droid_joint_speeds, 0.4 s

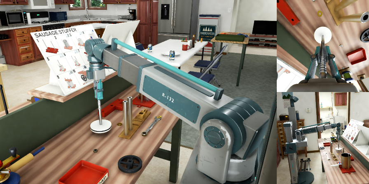R joints 22 101 93 90 0 -101 -82, 637 -233 197, 0 0 -100, -86 50 0, 13. Torso joints 637. Base. Camera 48 573 603, 40 -84 -37, -90 -43 0

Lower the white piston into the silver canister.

[0.22, 0.24, 0.049, 0.049, 0.00, -0.22, -0.32, 0.93, 0.000, 0.000, 0.000, 0.000]
